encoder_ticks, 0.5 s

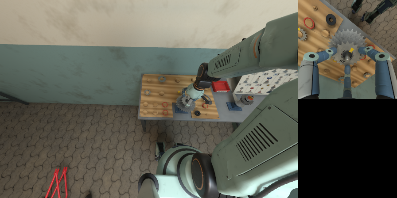R joints 5 10 131 1 32 -101, 334 -29 942, 0 0 -100, -9 100 0, 62, tips 0 -38 146, 34 20 147, -33 20 147. Torso joints 277. Base. Camera 36 212 1507, 46 2 -89, 4 -100 0
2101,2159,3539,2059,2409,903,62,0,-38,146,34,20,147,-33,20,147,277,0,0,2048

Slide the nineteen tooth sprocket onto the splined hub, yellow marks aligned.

2100,2175,3542,2060,2389,903,47,0,-31,146,25,15,145,-24,14,144,277,0,0,2048
